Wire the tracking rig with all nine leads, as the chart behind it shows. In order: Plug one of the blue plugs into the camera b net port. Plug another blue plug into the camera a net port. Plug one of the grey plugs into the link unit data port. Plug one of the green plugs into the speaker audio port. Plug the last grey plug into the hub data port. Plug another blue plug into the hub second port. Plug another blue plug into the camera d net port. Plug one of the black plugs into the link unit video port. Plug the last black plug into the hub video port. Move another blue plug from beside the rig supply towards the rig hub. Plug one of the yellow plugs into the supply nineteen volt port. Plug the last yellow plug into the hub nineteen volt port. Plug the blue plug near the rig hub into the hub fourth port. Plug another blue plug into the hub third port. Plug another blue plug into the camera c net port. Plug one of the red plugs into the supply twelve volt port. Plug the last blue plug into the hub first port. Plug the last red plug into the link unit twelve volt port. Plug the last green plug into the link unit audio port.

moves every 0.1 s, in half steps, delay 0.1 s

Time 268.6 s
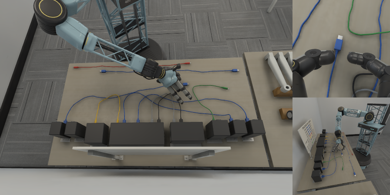C567 R535729366567574506519491402021t500477658i530624657m500521660r470625657e394618390

R506510502
R510520504500504500500
R517530505500506500500
R520536507500506500500
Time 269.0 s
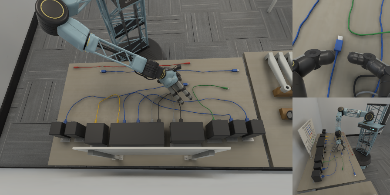C567 R536731367567574505518491402022t500476658i530624657m500522660r470625657e396618389

R516538506
R507532504499502499500
R501522501
R500512500
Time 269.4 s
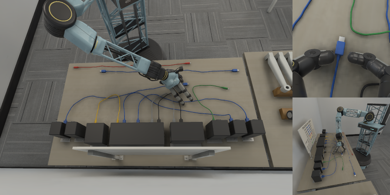C567 R539739368568573503515491402022t500476658i530625657m500522660r470625657e403618385

R500506500
hold
Rr500499501
Rt500503500m500497500
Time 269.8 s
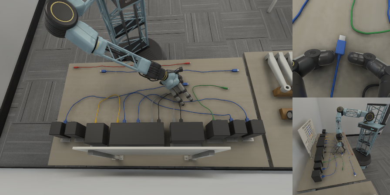C567 R539740368568573503515490402022t500476658i530625657m500522660r470625656e405617385

Rt500505500m500495500
Rm500495500r500499501
Rt500504500m500495500
Rt500503500m500495500
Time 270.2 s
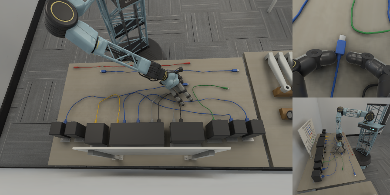C567 R539741368568573502515490402015t500480657i530625657m500518660r470626656e405617385

Rt500503500m500495500
Rt500500499m500497498
Rt500507496i500495504m500488493r500494505
Rt500512493i500493506m500479487r500493506
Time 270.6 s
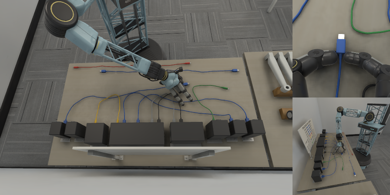C567 R539741368568573503515490402010t500481658i530625657m500514661r470626656e405617385

Rt500515492i500493506m500476485r500493506
Ri500492506r500493506
Rt500516491i500492506r500493506
Ri500492506m500476484r500493506
